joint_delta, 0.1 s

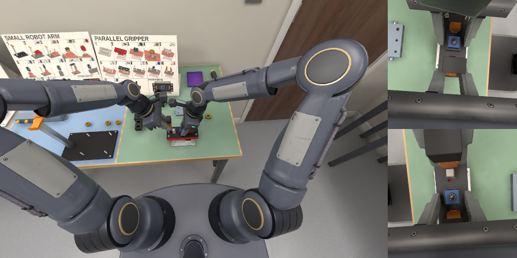R joints -6 37 23 109 -22 38 -48, 406 15 88, 0 36 -93, 100 1 0, 40. L joints 5 24 16 113 2 42 -81, 406 79 121, 0 -47 -88, -100 0 0, 21. Torso joints 431. Base. Head -4 58. Camera 41 -4 670, 53 -4 -85, -7 -100 0

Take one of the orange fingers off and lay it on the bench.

R575483533528526474438500 L552484498502508522444479
